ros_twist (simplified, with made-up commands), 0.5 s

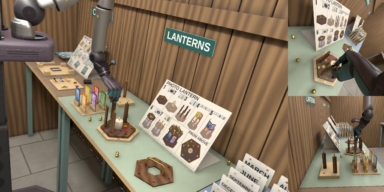R 436 -95 147, 3 -2 -100, 48 -88 3, 0, tips 15 36 124, 17 54 125, 7 45 63, -10 42 56, -20 38 56. Base. Camera -48 -1111 646, 51 78 -37, 86 -48 16

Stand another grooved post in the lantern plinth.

twist: {linear: {x: -0.001, y: 0.000, z: -0.010}, angular: {x: 0.00, y: 0.00, z: 0.00}}
gripper: {position: 0.000}
thumb: {thumb_x: 0.000, thumb_y: 0.000, thumb_z: 0.000}
index: {index_x: 0.000, index_y: 0.000, index_z: 0.000}
middle: {middle_x: 0.000, middle_y: 0.000, middle_z: 0.000}
ring: {ring_x: 0.000, ring_y: 0.000, ring_z: 0.000}
little: {little_x: 0.000, little_y: 0.000, little_z: 0.000}
cmd_vel: {linear: {x: 0.000, y: 0.000}, angular: {z: 0.000}}
